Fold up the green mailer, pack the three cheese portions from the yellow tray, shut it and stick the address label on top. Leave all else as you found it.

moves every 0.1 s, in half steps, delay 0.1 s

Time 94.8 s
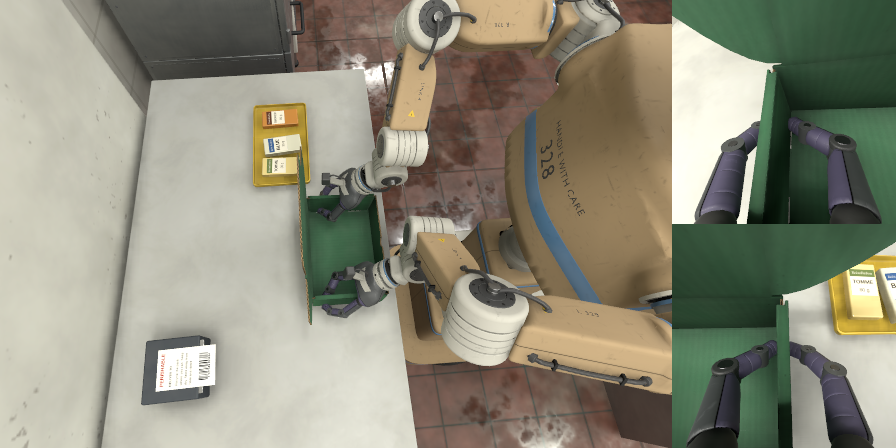C568 R491705347441581501499497600004t500487645i500507644e538613386 L495707289425563478484515598004t500511644i500491646e548624268

R506522496498492512500t500504498i500495498 L503514497521508478500t500497499i500509496
R506522496498494512500t500503499i500496499e495532507 L503510499520508480500t500498499i500507497
R506512496i500494498e496526505 L504504501513506488500i500508497
Ri500492497 Lt500499500i500505498
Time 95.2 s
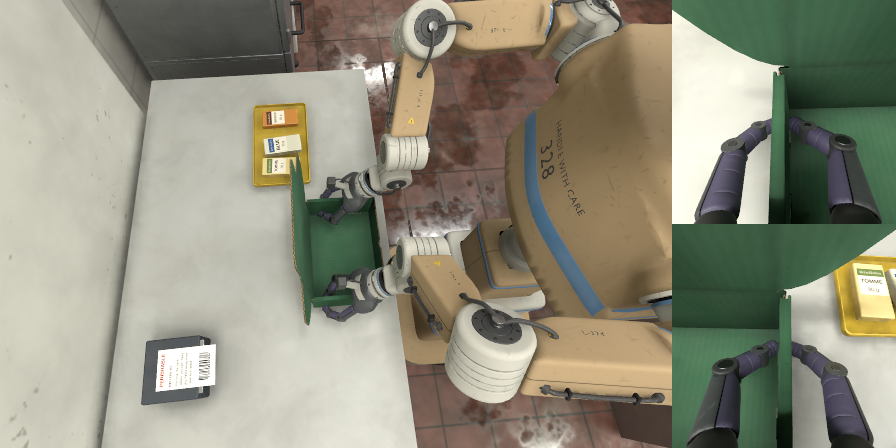C568 R492710346435576498495498600006t500487645i500509645e538618387 L495711288433574490490504599006t500512644i500490646e547620257

R504500500 Li500506497
Ri500491496 L503498503t500498499i500507497
Rt500503499i500490496 Li500509496
Ri500491496 Li500510496
Ri500492497 Lt500498499
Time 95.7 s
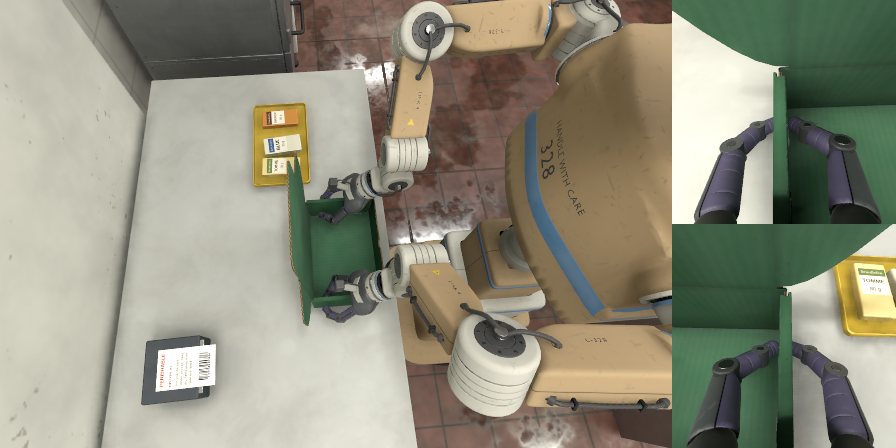C568 R492710346434575498494498600005t500487645i500509645e538619387 L495711289435575493491502600006t500512644i500489646e547619255

Rt500502499
R503500499i500493497
R495504496499498504500 L497498501499500502500
R488506493500498506500e500520500 L494498500500500506500e498516493
R489504494 L496504500499500515500e500532494
R497502497499500502500 L502508501499498521500i500509497
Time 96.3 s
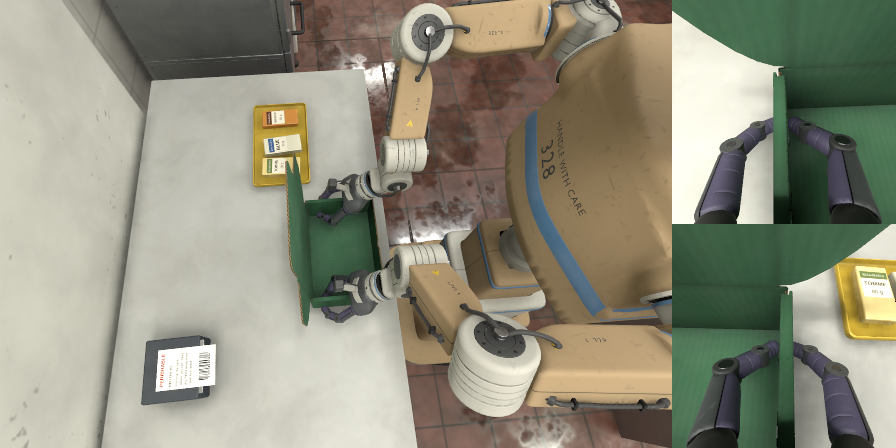C568 R490711346432574497494498600006t500488645i500510645e538620387 L494711288433574493491502600006t500512644i500489646e547620254

L506512502499500519500
Rt500501500 L507518503499500515500
Ri500491497 L508520501499500513500t500499500
hold
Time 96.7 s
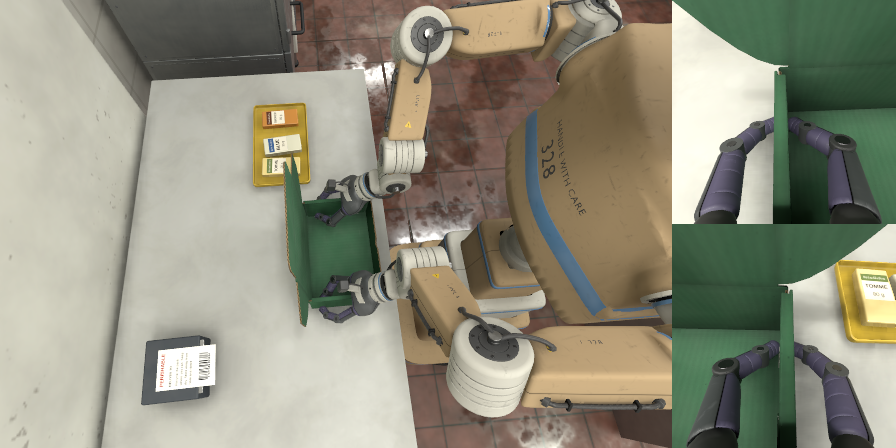C568 R489711346432573497494498600006t500488645i500510645e538621387 L493711288427568492490501600006t500512644i500489646e547624254

hold
R495498496499500497500i500492497 L500512500497500501500
R489496494499498497500 L496504499499500491500
R491500495500498506500 L494500500500500496500i500509496
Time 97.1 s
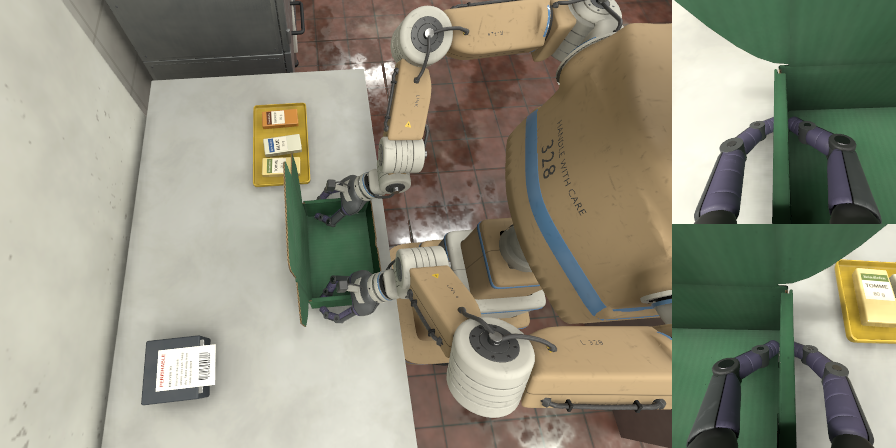C568 R489711346432573497494498600006t500488645i500510645e538621388 L494712288430571492490501600006t500512644i500489646e547623254

R500506496499498515500e502526501 L497498501502500501500
R505510498497500518500
R507516498497500518500e501540503
R507518498t500503499
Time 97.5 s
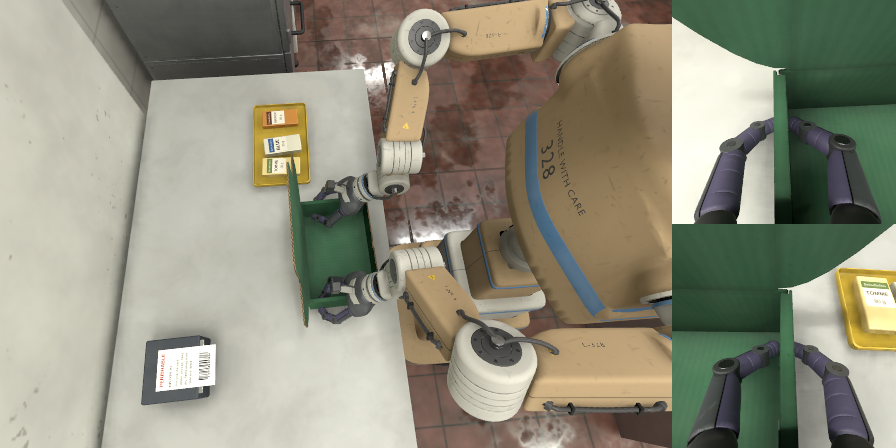C568 R487711345428569496493499600006t500488645i500510645e538623388 L493712288433574493490501600006t500512644i500490646e547622253

hold
R507518498499498513500i500492497
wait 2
Rt500501499i500494498 Lt500496498i500512495
R504516500499498513500i500498500 Lt500487494i500525487
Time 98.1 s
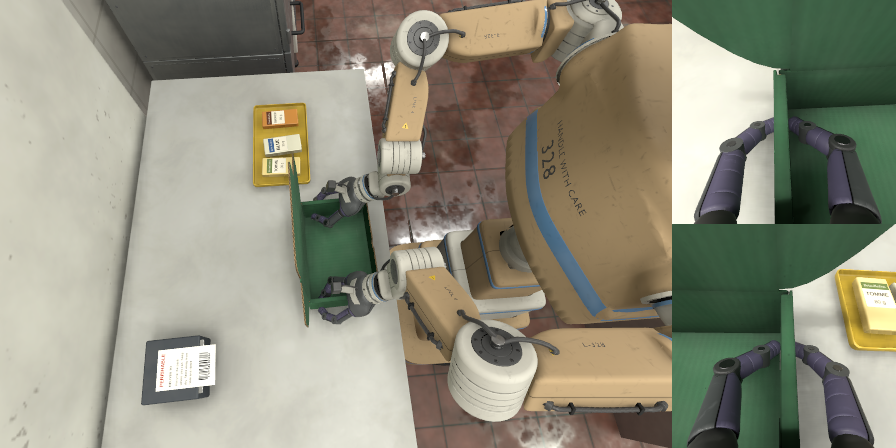C568 R487711345427569496493499600006t500489645i500511646e537625389 L493712288432573493490501600006t500512644i500490646e547622253

R504514500498496510500t500499500i500501500 Lt500478487i500537475
R504512500498496510500t500496501i500503500 Lt500477486i500539473
R502508501499498508500t500494501i500504500 Lt500477486i500539473
R502504501500498504500t500492501i500507500
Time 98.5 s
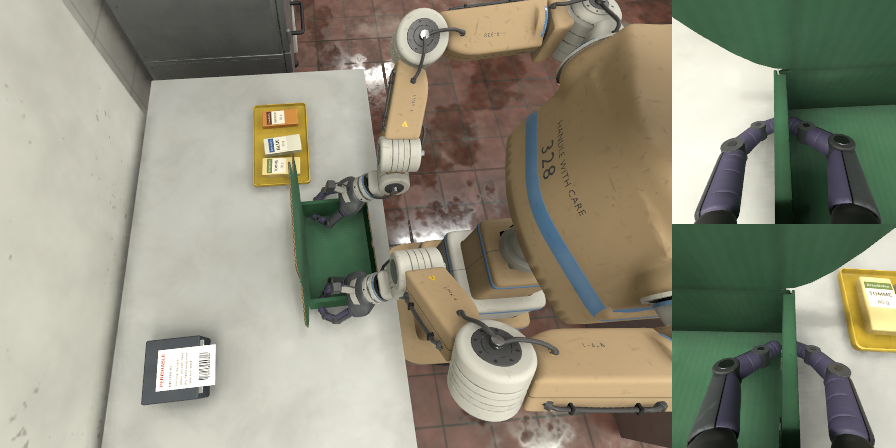C568 R487711345428569494491500600010t500488645i500514646e537624390 L492712288432573493490501600003t500510643i500491645e547623253

R502500501499498502500i500507500
R503492503500498500500t500494500i500507500
R507478505499500497500t500484500i500516500
R518462505500500494500t500482500i500517500
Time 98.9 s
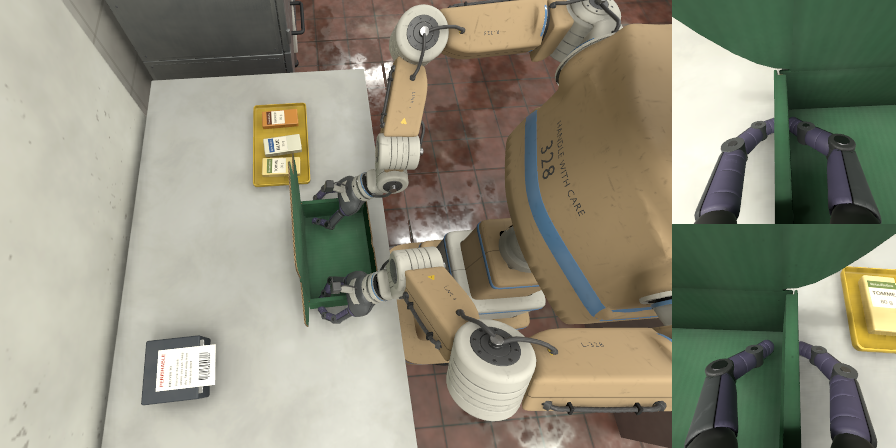C568 R488711345430571493490500599025t500479645i500521646e537623391 L492712288432573493490501600003t500510643i500491645e547622253

R534442506502500490500 Lt500481490i500532480
R546430513503500486500t500494500i500507500 Lt500487494i500524487
R545432534502500484500 Lt500492497i500518492
R536442558502502484500
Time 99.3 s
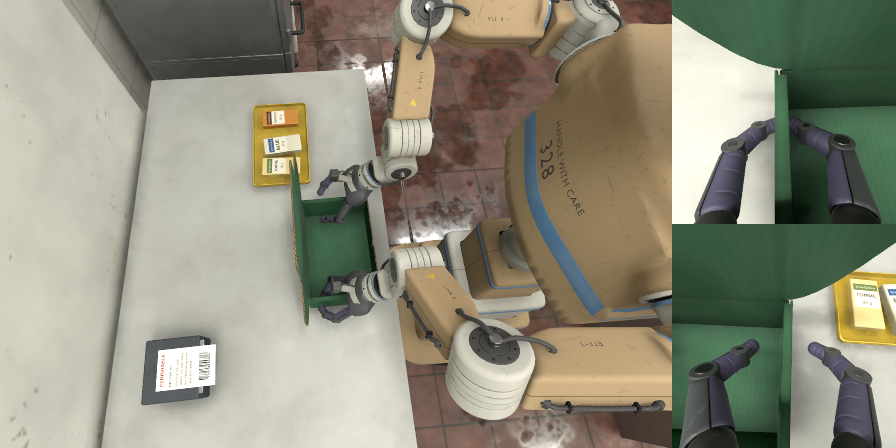C568 R492703346435575493490500599057t500463646i500536646e538614394 L492712288432573493490501600003t500511643i500491645e547622253

R519462586501502485500 L502498501t500490496
R503478604502500488500
R493486613501500492500
R491488614500500494500 Lt500487494i500522488
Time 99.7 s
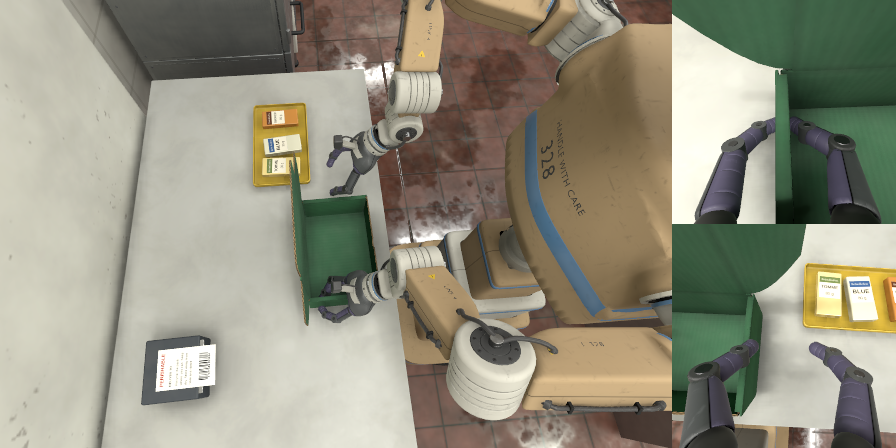C568 R498693359443582494490500599059t500462646i500538646e541606412 L493712288432573493490501600004t500512644i500491646e547622253

R490492612502500494500e546500599 Lt500484492i500526485
R487492613502500494500e553502593 Lt500481490i500530482
R488492611e557506586 Lt500482491i500529483
R486492610500500496500 Lt500489495i500520490
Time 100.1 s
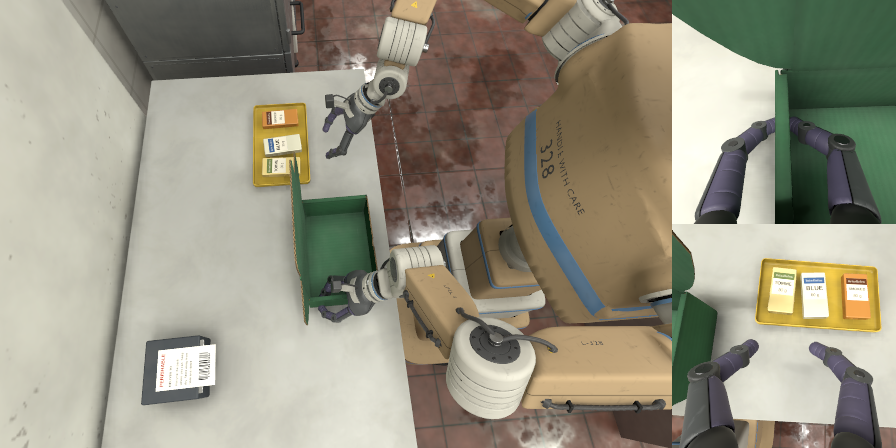C568 R495691387447585494490500599059t500462646i500538646e551606435 L492712288432573493490501600003t500511644i500491646e547622253

R482496609500500494500 Lt500490496i500518492
R474498601502502494500
R447508578502502494500
R416518552501500496500 Lt500487493i500522488
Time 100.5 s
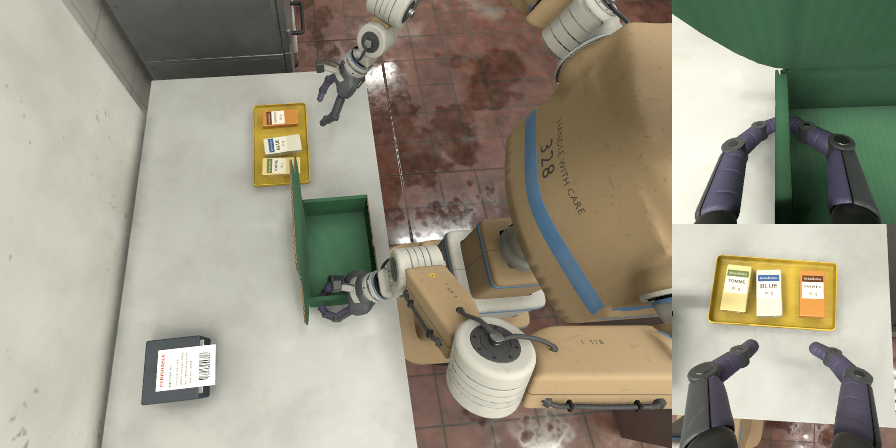C568 R491691410450587494490501599059t500462646i500538646e562608448 L493712289432573492490501600004t500512644i500491646e547622253

R400524526501500496500 Lt500487494i500521489
R401524514 Lt500488494i500520490
R437514504 Lt500485493i500524487
Lt500482491i500528484
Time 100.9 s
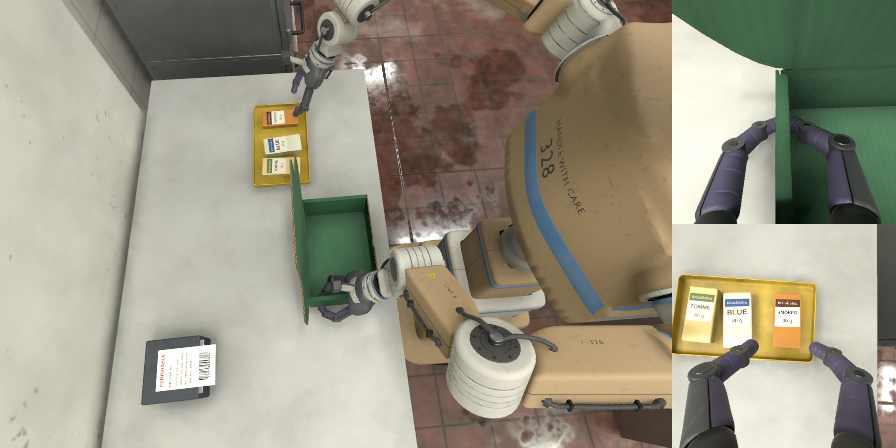C568 R471696418454589495490501600059t500462646i500538646e552612439 L492712289432573493490501600004t500512644i500491646e547622253

Lt500480489i500531481
Lt500477487i500534477
Lt500482491i500528484
Lt500488494i500519490
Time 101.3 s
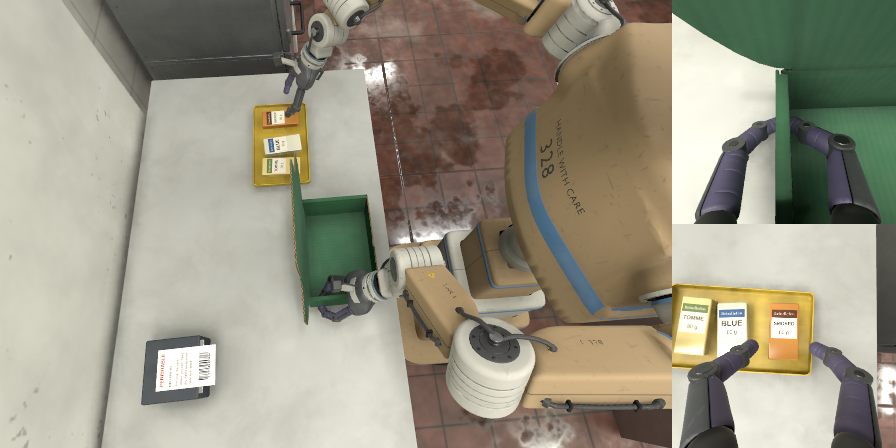C568 R468697419453588495490500600059t500462646i500538646e551613437 L492712289432573492490501600003t500511644i500492646e547622253

hold
Lt500485493i500523488
Lt500482491i500527484
Lt500479489i500531481
Lt500477486i500534477
R505496498 Lt500474485i500537474
Lt500477487i500534477
Lt500481490i500529483
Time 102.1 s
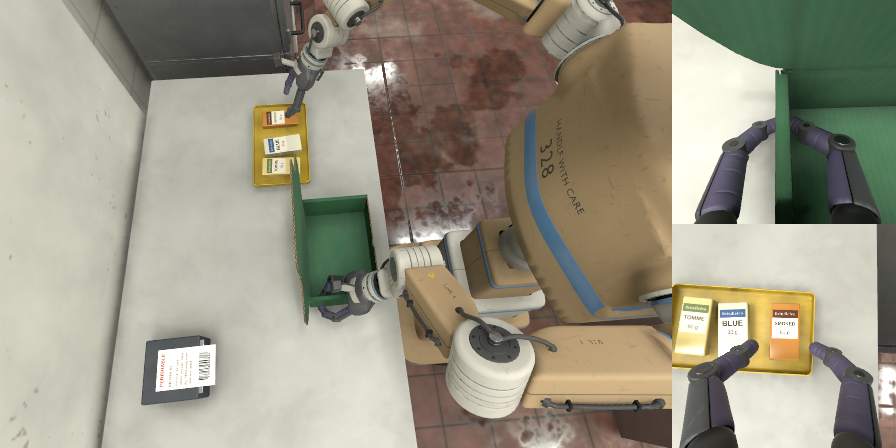C568 R468697418453588495490500600059t500462646i500538646e551613437 L492712289432573492490501600003t500511644i500492646e547622253

Lt500482491i500527484
Lt500488494i500519490
R494506498t500498500i500501500 Lt500489495i500517491
R476522495 Lt500488495i500519491
R469536492 Lt500489495i500518491
R474546495i500501500 Li500517492
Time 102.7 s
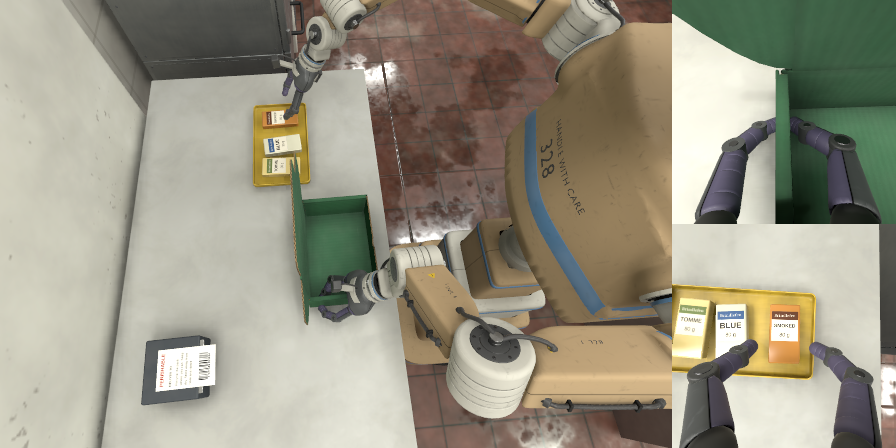C568 R466699418453588495490500600061t500461646i500538646e549615434 L493712288432573492490501599004t500512644i500492646e547622253

R486544497 Lt500486493i500521489
R497532497 Lt500483492i500525486
R503522499 Lt500481490i500529483
R503520497 Lt500478488i500532480
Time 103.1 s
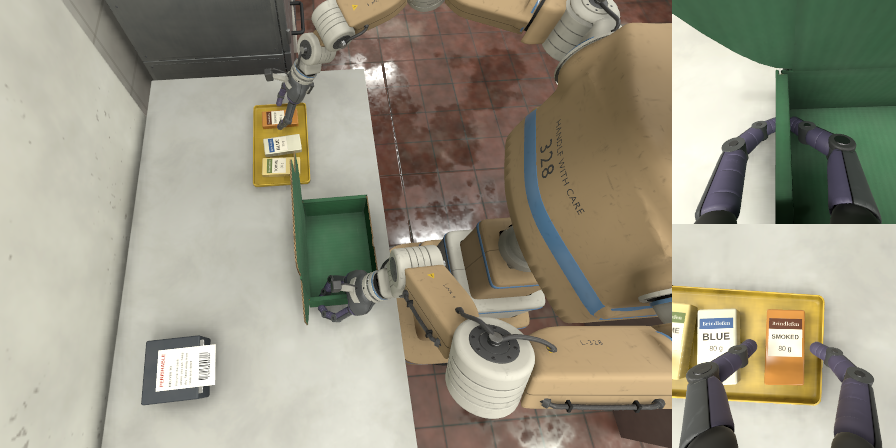C568 R462709418453588495490500600062t500460646i500539646e545622429 L492712288432573492490501600004t500512644i500492646e547622253

R503514497500498500500t500511500i500489500 Lt500483492i500525486
R503506497t500503500i500495500 Lt500489495i500517492
Rt500503500 Lt500488494i500519491
R503498499t500505500i500502500 Lt500485493i500523488
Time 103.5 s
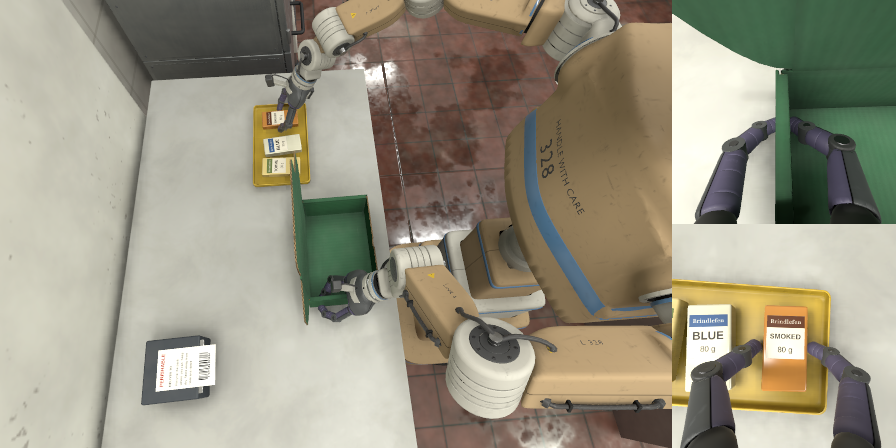C568 R462712418453588495489500599051t500466646i500534647e545625427 L492712288432573492490501600004t500512644i500492646e547622253

Rt500505500 Lt500482490i500527484
R505496498t500505500 Lt500487494i500519490
R505492498t500501500i500493500 Lt500489495i500517492
R504484500t500504499i500486498 Lt500488494i500519491
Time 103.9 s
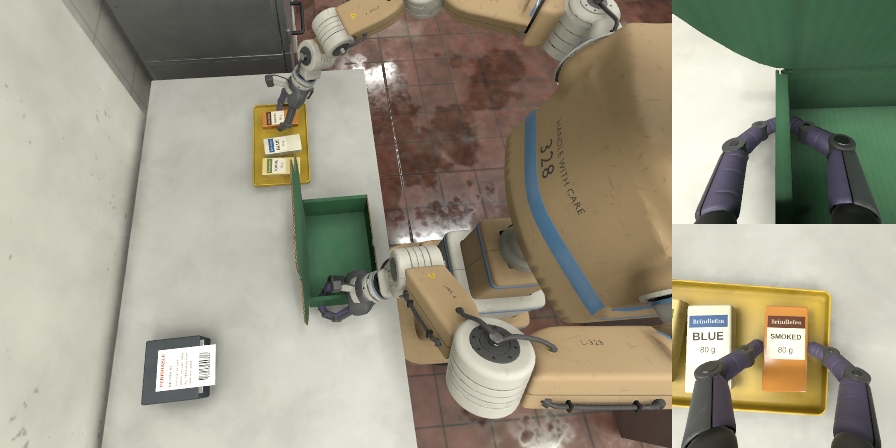C568 R462712417453588495489500599050t500469646i500535646e545625427 L492712288432573492490501600004t500512644i500492646e547622253

R503468499t500507498i500481496 Lt500485493i500523488
R503448499t500509498i500485497 Lt500482490i500527484
R508432497t500512498i500485497 Lt500479489i500531481
R510424495 Lt500477487i500534478
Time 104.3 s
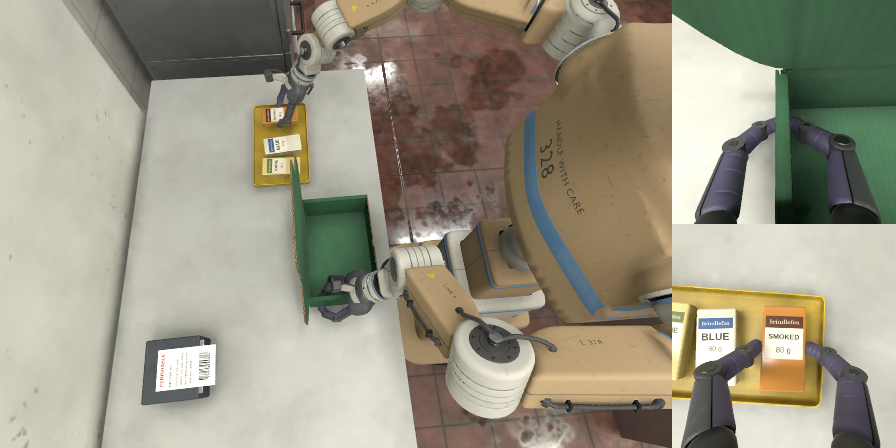C568 R462707418453588495490500599047t500467646i500531646e545621429 L492712288432573492490501600003t500511644i500492646e547622253

R529432492 Lt500482490i500527484
R560448484501500503500 Lt500488494i500519491
R582464480e545466556 Li500518491
R592476477499500502500e545478551 Lt500485493i500523488
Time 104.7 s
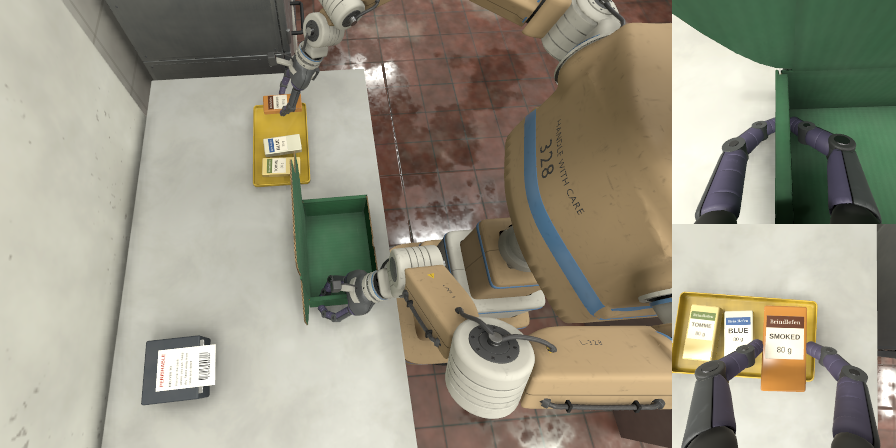C568 R468694416452588495490500599047t500469646i500532647e551612436 L492712288432573493490501600003t500511644i500492646e547622253

R597486475499500502500e544486547 Lt500489495i500516492
R595492476499500502500
R575494482
R538496489
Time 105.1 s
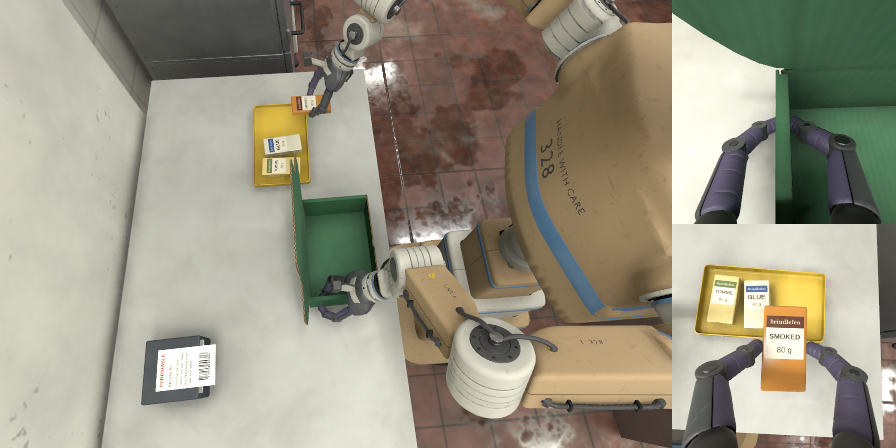C568 R487690412450586495490500599047t500469646i500532647e561608448 L492712288432573492490501600004t500512644i500491646e547622253

hold
R501498496500500500500
Lt500487494i500519491
Lt500484492i500523488
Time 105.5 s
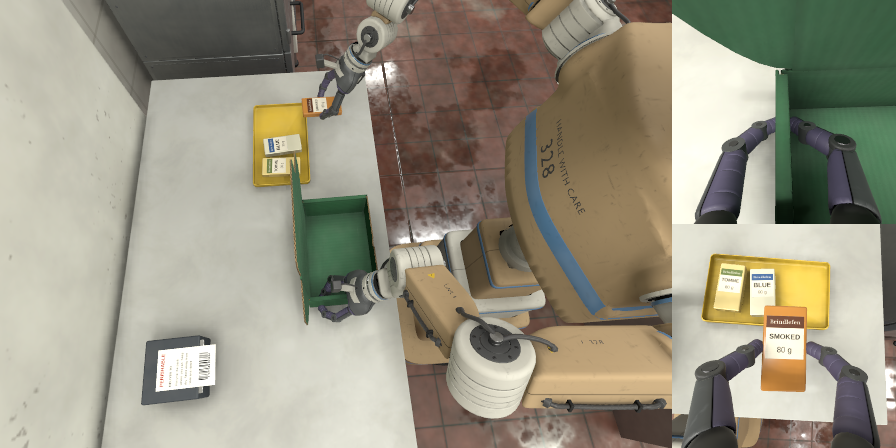C568 R492690410450587495490500599047t500469646i500532647e563608449 L492712288432573492490501600004t500512644i500491646e547622253

Lt500482491i500527485
R503496499 Lt500487494i500519491
Lt500489495i500516492
R507496471 Lt500488494i500518491
R515494422501502498500 Lt500484492i500523488
R521492384501502496500 Lt500489495i500517492
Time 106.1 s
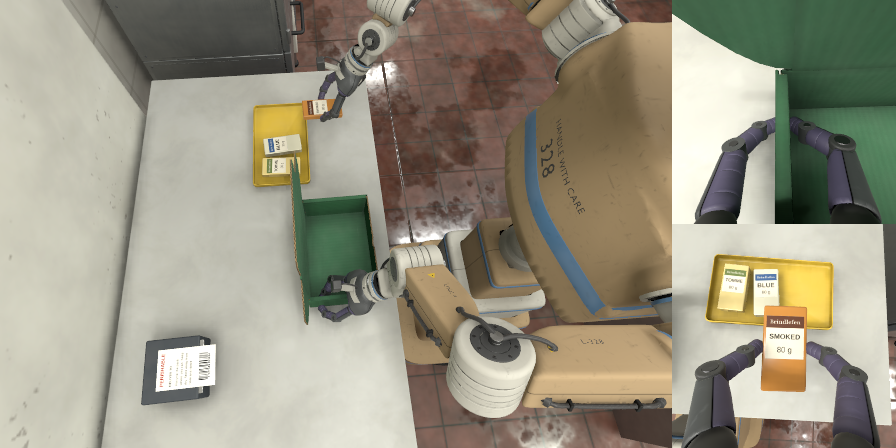C568 R492690407450587495490500599047t500469646i500532647e562608448 L493712289432573492490501600004t500512644i500491646e547622253

R522492369501502496500
R521492371e438480399 Lt500487494i500519491
R520494373499500497500e445484391 Lt500484492i500523488
R520496373e453488386 Lt500482491i500527485
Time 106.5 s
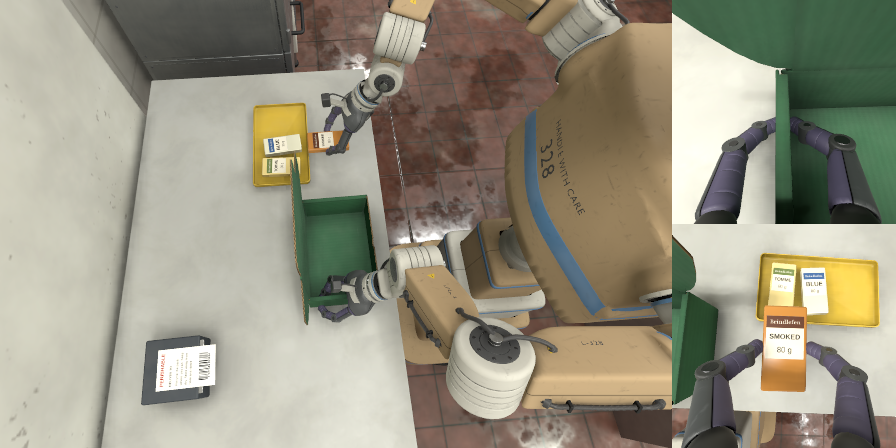C568 R496689380452588496491500600047t500469646i500532647e549604430 L492712288432573493490501600004t500512644i500491646e547622253

R518496374 Lt500479488i500530481
R518496374501500498500 Lt500477486i500534478
R518496374 Lt500482490i500527484
R514502373 Lt500488494i500518491
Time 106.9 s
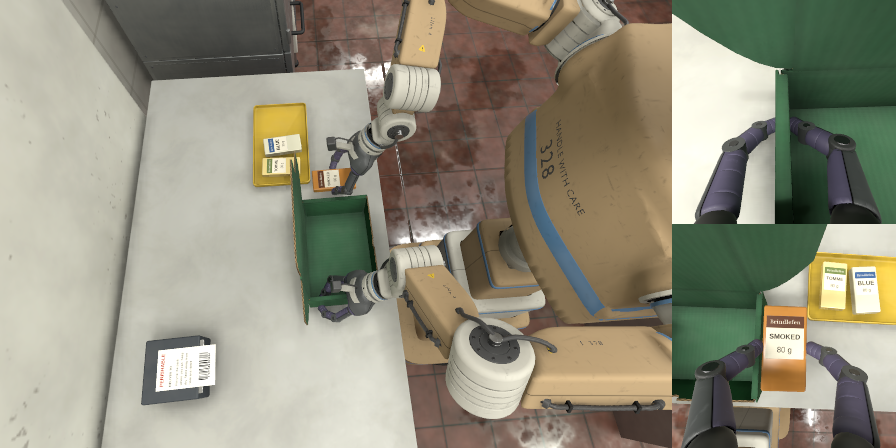C568 R500689353453588496491500600047t500469646i500532647e541602405 L492712288432573493490501600003t500511644i500492646e547622253

R512508372
R509522392 Lt500489495i500517492
R507542426 Lt500486494i500520490
R504560455 Lt500483492i500524487
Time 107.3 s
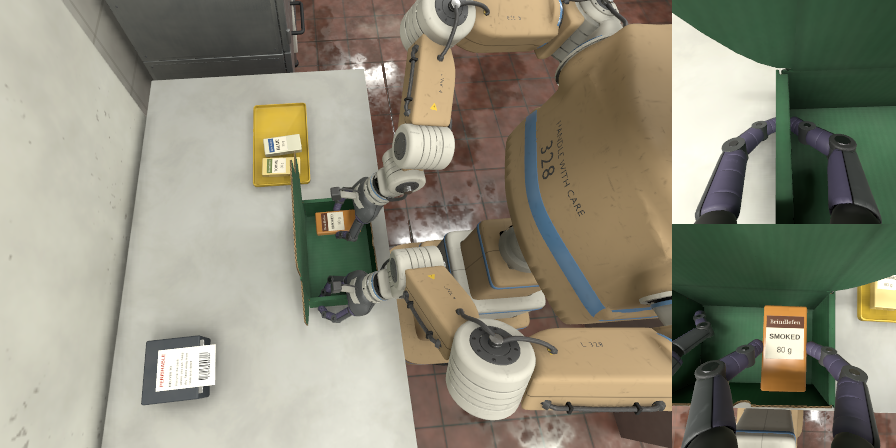C568 R502693329454589496491500600047t500469646i500532647e540606380 L493712288432573493490501600004t500512644i500492646e547622253

R504568474 Lt500480489i500528483
R501564485 Lt500477487i500532480
R500546494 Lt500475485i500535476
R501532498 Lt500474485i500537475
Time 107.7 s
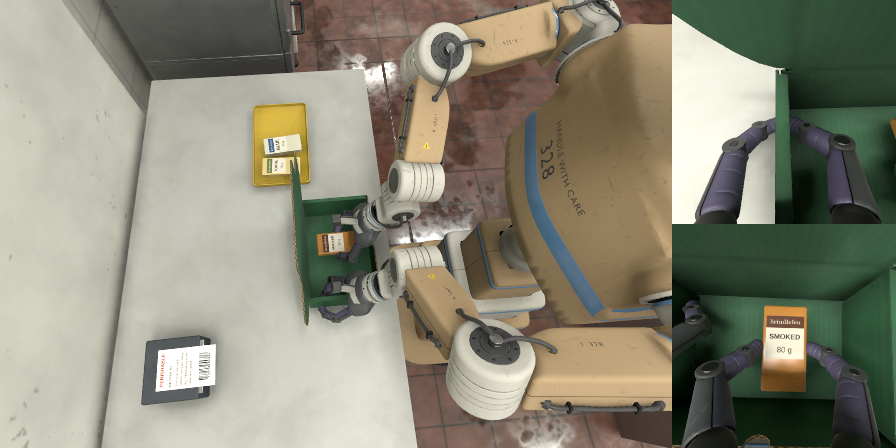C568 R502707323454589496491500600047t500469646i500532647e541616371 L492712288432573493490501600003t500511644i500492646e547622253

R502526501
R502518501t500505499i500492499 Lt500479489i500530482
Rt500499500i500499500 Lt500485492i500522488
Rt500498500i500502500 Lt500488494i500518491
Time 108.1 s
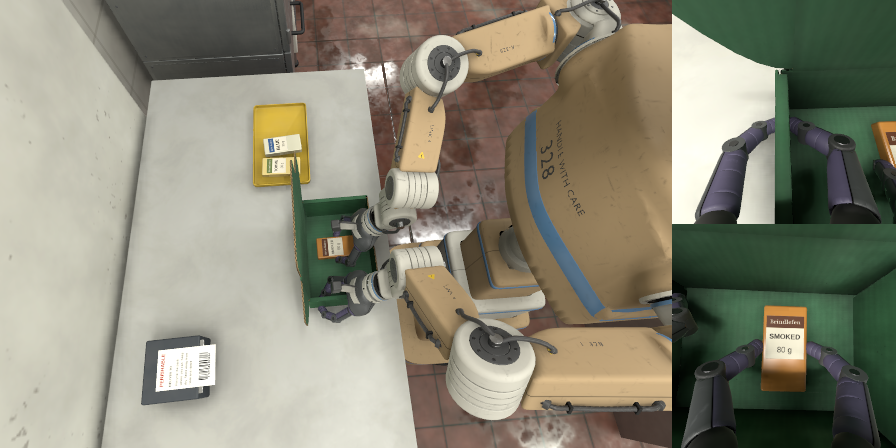C568 R501713323453588496491500600047t500468646i500533647e542621370 L492712288432573493490501600003t500511644i500492646e547622253

R503496503t500496500i500504500 Lt500489495i500516493
Rt500494500i500506500
R502494501i500504500 Lt500487494i500518491
R502482501 Lt500484492i500523488
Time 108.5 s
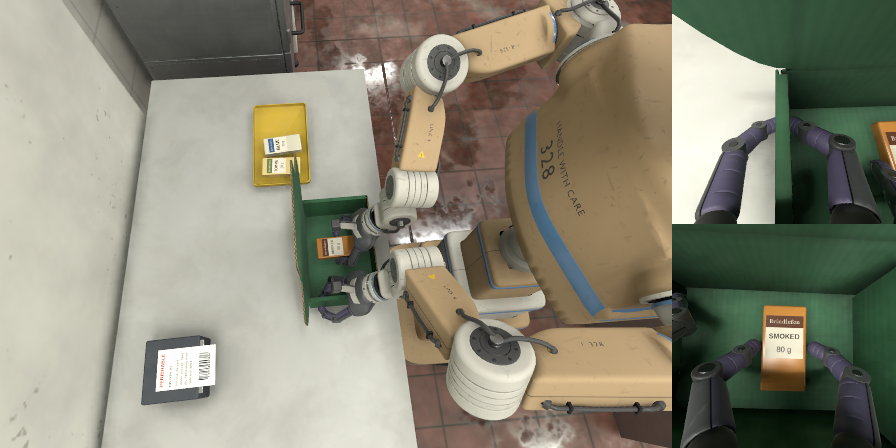C568 R502712323453588496491500600057t500463646i500537647e542621370 L493712288432573493490501600004t500512644i500491646e547622253

R504464501 Lt500482491i500527485
R505438510 Lt500479488i500530481
R504408523 Lt500477486i500534478
R502406550 Lt500474484i500537475
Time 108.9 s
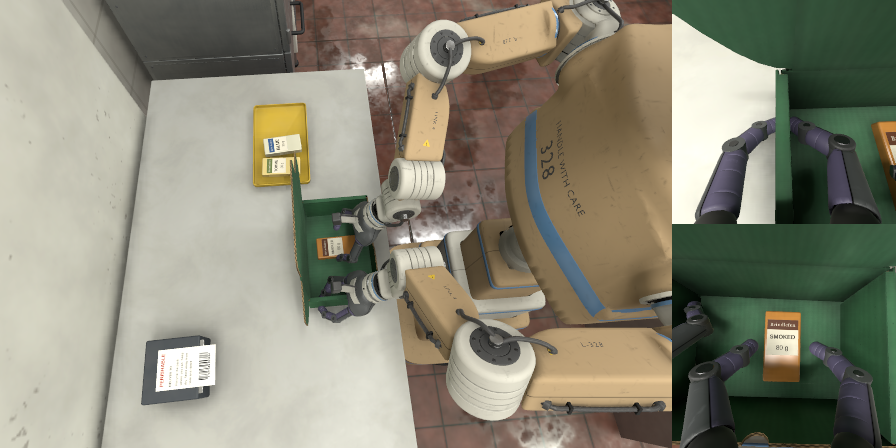C568 R502703324453588496491500600060t500461646i500538647e541616372 L492712288432573493490501600003t500511644i500492646e547622253

R500430584e492442583 Lt500479489i500530482
R496458612e493460604 Lt500485493i500522489
R492480623e497478614 Lt500490495i500516493
R490492629500502500500 Lt500489495
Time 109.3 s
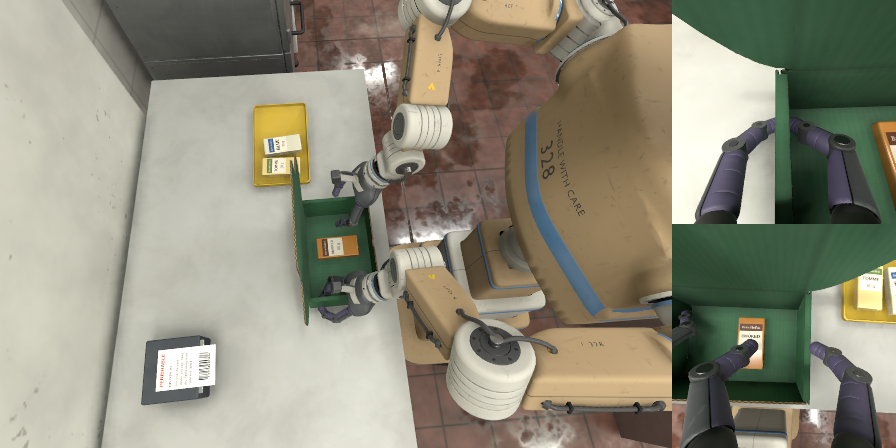C568 R501690342453588496491500600060t500461646i500538647e540603388 L493712288432573493490501600003t500511644i500491646e547623253

R489496624 Lt500486493i500521489
R490498627501500503500 Lt500483491i500525486
R489500624500500504500 Lt500480489i500529483
R485500623500500504500 Lt500478488i500532480
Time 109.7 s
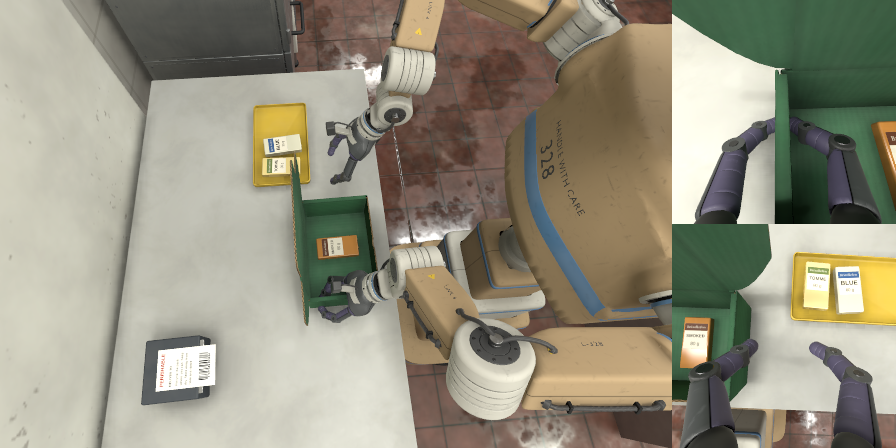C568 R498690369452587495491500600060t500461646i500538647e542602415 L492712288432573493490501600003t500511644i500491646e547622253

R479502623 Lt500479488i500531481
R457508603500498500500e539518572 Lt500478488i500532480
R421518573501494498500e510520523 Lt500484491i500525486
R394522541501490498500 Lt500489495i500517492
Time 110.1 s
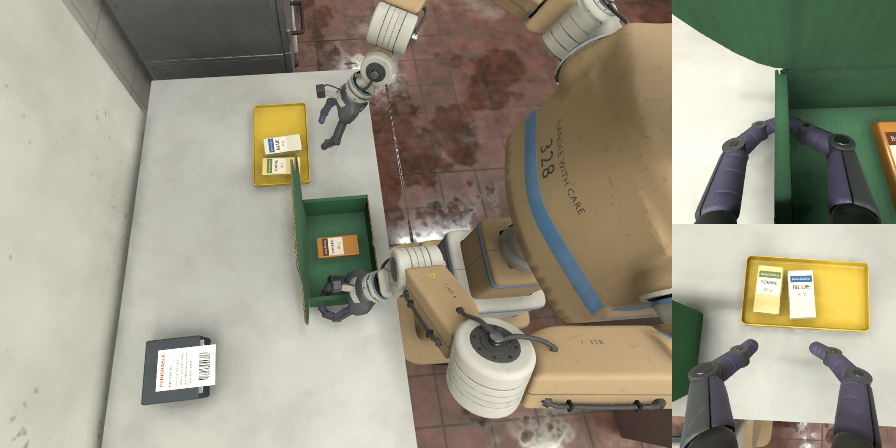C568 R490692393451587495490501600060t500461646i500538647e551606436 L493712289432573492490501600003t500511644i500491646e547623253

R385524516501488496500 Li500516492
R405518507 Lt500486493i500521489
R456506498502496501500 Lt500483491i500525486
Lt500480489i500529483
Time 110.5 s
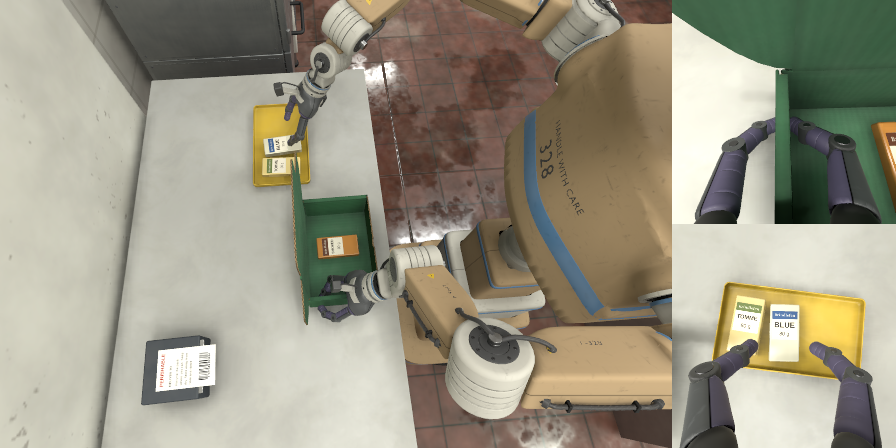C568 R469697397454589492484500599060t500461646i500538647e546611429 L492712288432573493490501600004t500511644i500491646e547622253

R504496495 Lt500478487i500532480
Lt500483491i500525486
Lt500489495i500516492
hold
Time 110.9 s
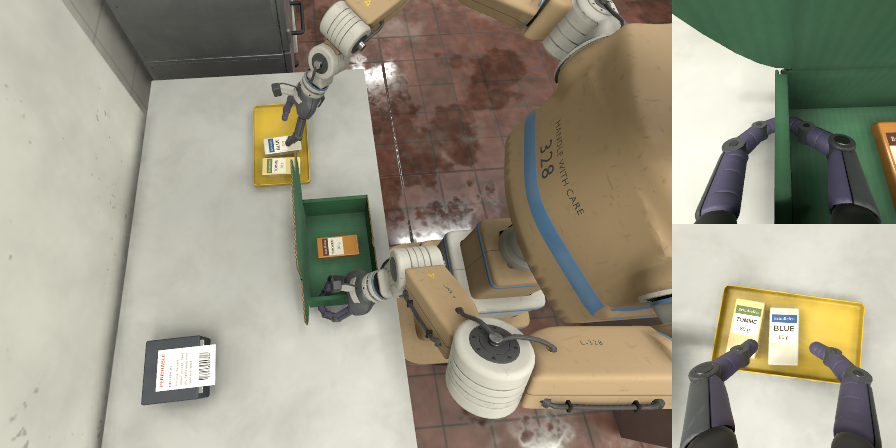C568 R469697397453588492483500599060t500461646i500538647e545612428 L492712288432573493490501600004t500511644i500491646e547623253

hold
R486520497
R471542498
R478548496
R491542496 Lt500487494i500519491
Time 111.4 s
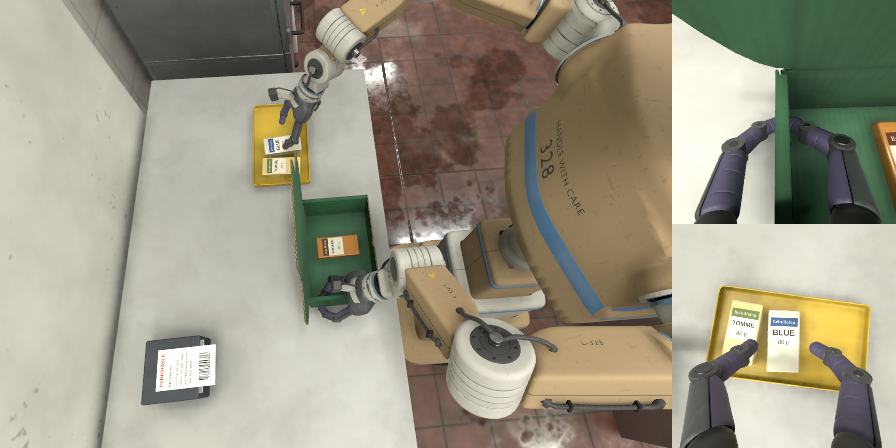C568 R466701397454588492483500599060t500461646i500538647e543615424 L493712288432573493490501600004t500512644i500491646e547623253

R499532497 Lt500485492i500523488
R503524499 Lt500482490i500527485
R502512505 Lt500487494i500519491
R504508512 Lt500489495i500516493
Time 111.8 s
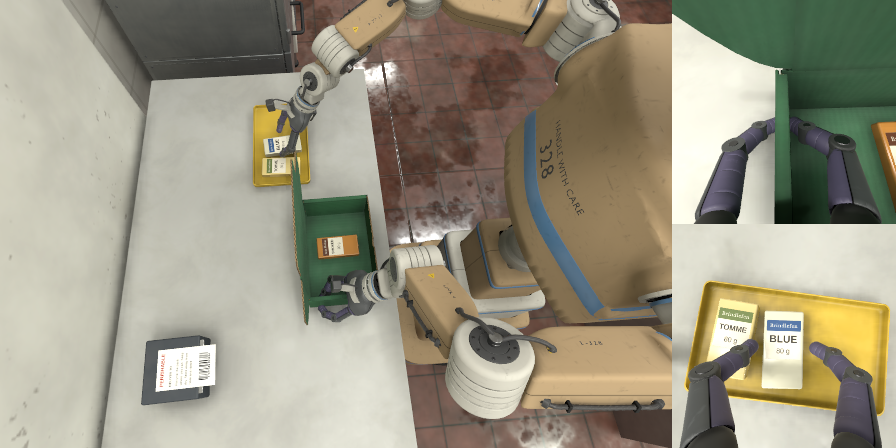C568 R464709396453588492483500599060t500461646i500538647e542620422 L493712288432573493490501600004t500511644i500491646e547623253

R503508510t500501500
R504508506503500499500
Rt500503500
hold
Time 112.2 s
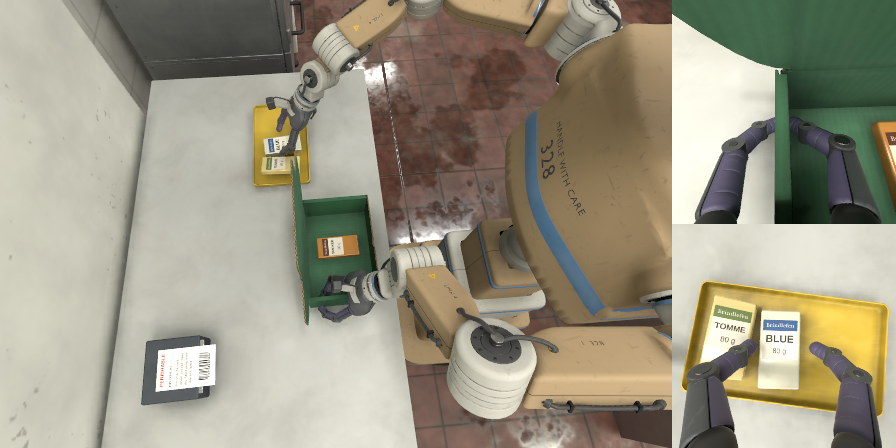C568 R464709398453588491483501599060t500461646i500538647e542621422 L493712288432573492490501600004t500511644i500491646e547623253

Lt500486493i500521489
Lt500483491i500525486
Lt500481489i500529483
R505498498502498501500t500499501 Lt500486493i500521489
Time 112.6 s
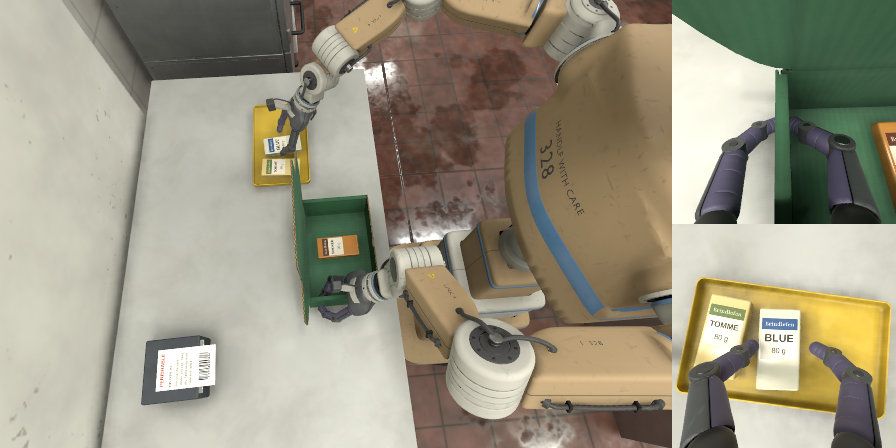C568 R464710398454588492483501599059t500462646i500538647e542621422 L492712288432573493490501600004t500511644i500491646e547623253

R507498492500496500500 Lt500489495i500516492
R508500490
R507504494500498500500
R505506498t500510499i500490499
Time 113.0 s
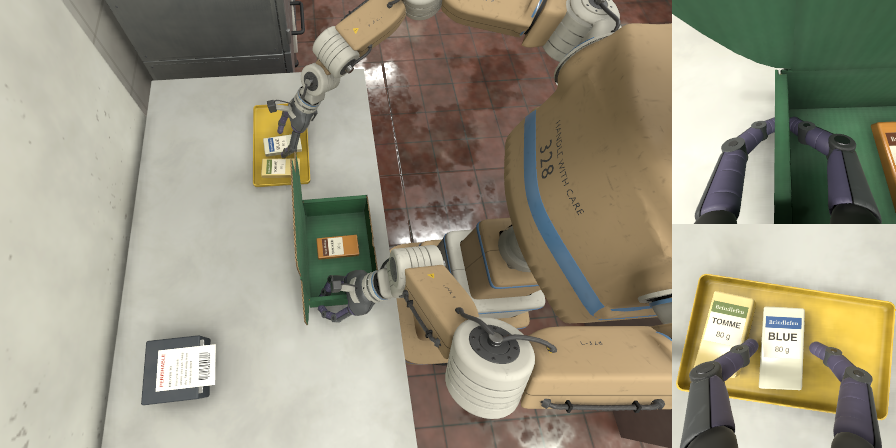C568 R465711397454588491482500598060t500461647i500538647e542622422 L492712288432573493490501600004t500511644i500491646e547623253

R503504497t500504499i500495499
Rt500503500i500497500
Rt500501500i500498500
Rt500506499i500492499
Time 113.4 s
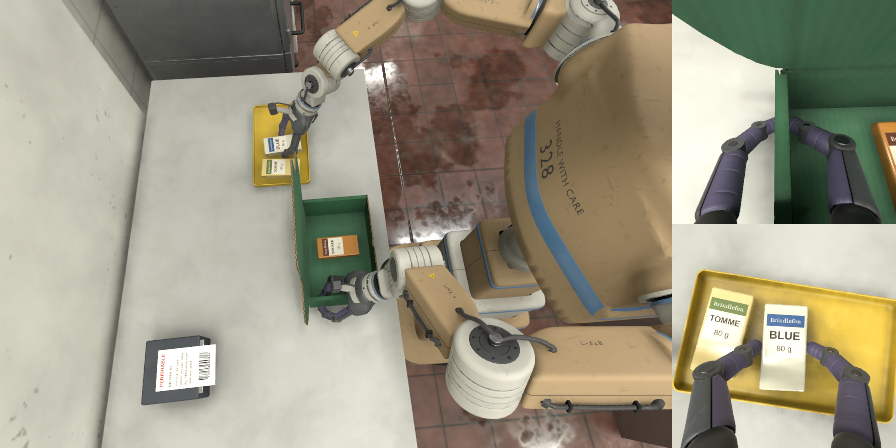C568 R465712397454588491481500598051t500466646i500534646e542622422 L492712288432573493490501600004t500511644i500491646e547623253

Rt500510498i500487498
R503492499t500511498i500484497
R504486500t500510498
R503470499t500511498i500484497 Lt500488494i500519491
R503450499 Li500518491
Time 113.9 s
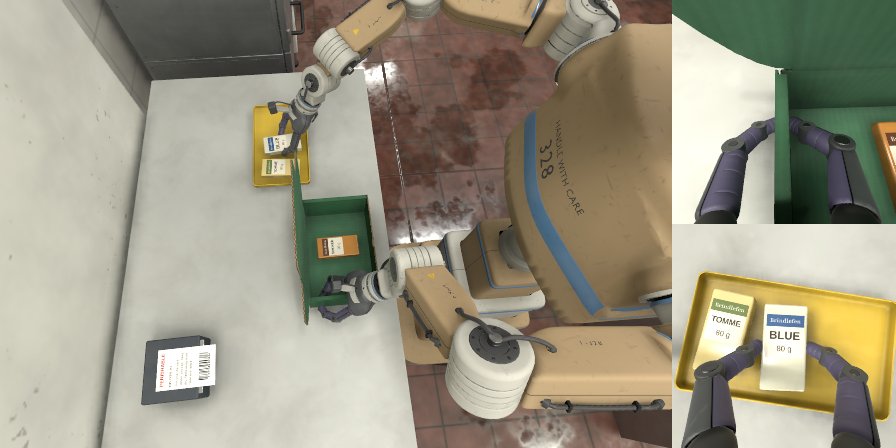C568 R465711397454588491481500598047t500468646i500532646e542622422 L492712288432573493490501600004t500511644i500491646e547623253

R505432498 Lt500489495i500517492
R512424496
R529432492500504500500
R560446484499506502500
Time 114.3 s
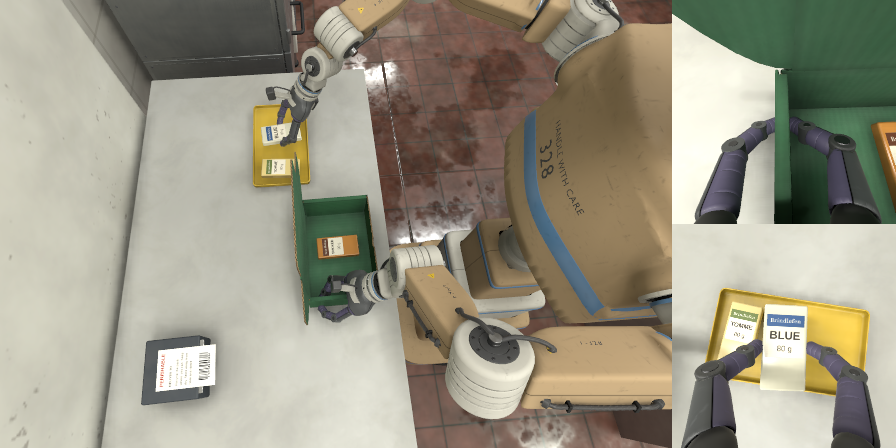C568 R466698396454588491481500598047t500469646i500532647e544614425 L492712288432573493490501600004t500511644i500491646e547623253

R583462478501508503500
R595474476501508503500
R595486474499508502500
R595492474499510502500e512484513
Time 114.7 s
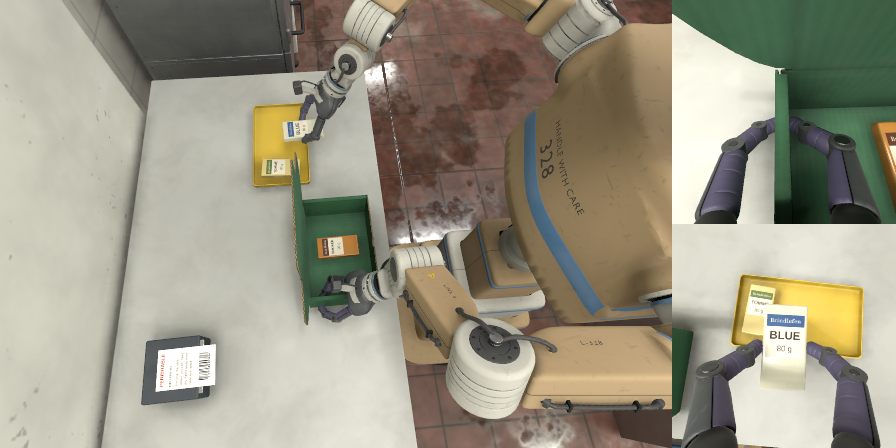C568 R483691392451587494487500599047t500469646i500532647e550607433 L492712288432573493490501600004t500511644i500491646e547623253

R579494479500508500500
R544496487500504500500
hold
hold
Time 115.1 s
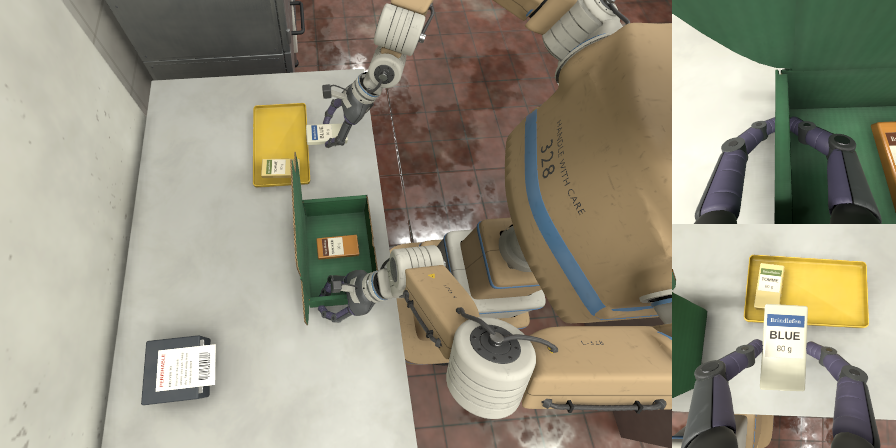C568 R495690389449586496491500600047t500469646i500532647e552605436 L492712288432573493490501600004t500512644i500491646e547622253

Lt500487494i500519491
Lt500485492i500523488
hold
Lt500489495i500516493
hold
R506494479
R511492438501500498500 Li500517492
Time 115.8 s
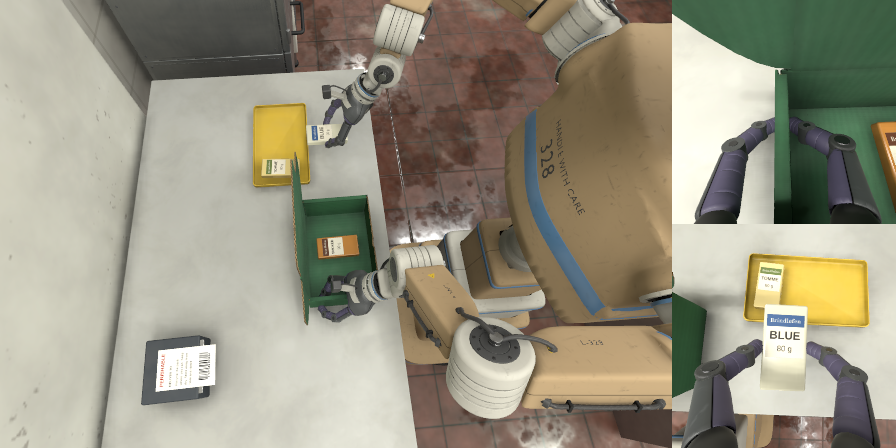C568 R495690389450587496491500600047t500469646i500532647e552605436 L492712288432573493490501600004t500511644i500491646e547622253

R515492403501500496500
R516492391501500496500
R516494391501500496500 Lt500487494i500519491
R515494392 Lt500484492i500523488
